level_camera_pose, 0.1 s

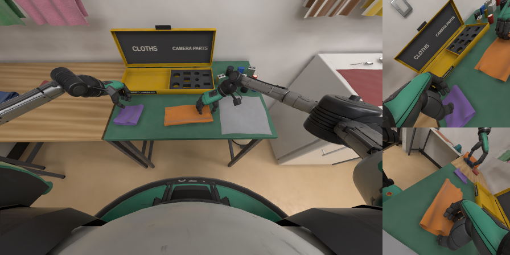R 83 551 415, -4 100 -1, -100 -4 -7, 46, tips 15 17 125, 21 77 125, 4 77 125, -12 77 122, -28 79 109. L -293 435 379, -1 100 0, -25 0 -97, 26, tips 15 -27 124, 21 -67 125, 4 -68 125, -13 -68 122, -28 -70 109. Base. Head 0 57. Camera 567, 0 87 50, 100 0 0
R521638354496600499400496493046t500500500i500500500m500500500r500500500l500500500 L427609345499600500475500403026t500500500i500500500m500500500r500500500l500500500 B500500500 E500500

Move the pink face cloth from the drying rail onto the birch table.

R521638354495600499400495493045i500501500 Lr500501500
